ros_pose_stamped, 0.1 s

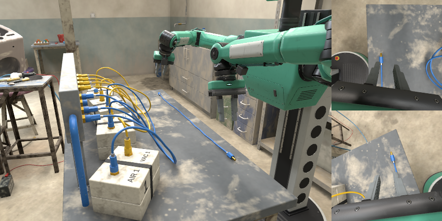R 442 -492 957, 8 -41 -91, -97 17 -16, 30. L 443 193 949, 7 34 -94, 98 -21 0, 31. Base. Camera 892 829 1270, -32 -88 -36, -94 35 -1
right_pose: {position: {x: 0.4416, y: -0.4922, z: 0.9567}, orientation: {x: 0.616, y: -0.759, z: 0.187, w: 0.098}}
right_gripper: {position: 0.0303}
left_pose: {position: {x: 0.4434, y: 0.1926, z: 0.9486}, orientation: {x: -0.764, y: -0.621, z: -0.135, w: 0.111}}
left_gripper: {position: 0.0313}
base: {forward: 0.0000, left: 0.0000, turn_left: 0.000}

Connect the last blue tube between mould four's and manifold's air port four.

right_pose: {position: {x: 0.4249, y: -0.5264, z: 0.9260}, orientation: {x: 0.647, y: -0.718, z: 0.203, w: 0.155}}
left_pose: {position: {x: 0.4281, y: 0.1940, z: 0.9182}, orientation: {x: -0.730, y: -0.661, z: -0.127, w: 0.117}}
base: {forward: -0.0002, left: 0.0000, turn_left: 0.000}
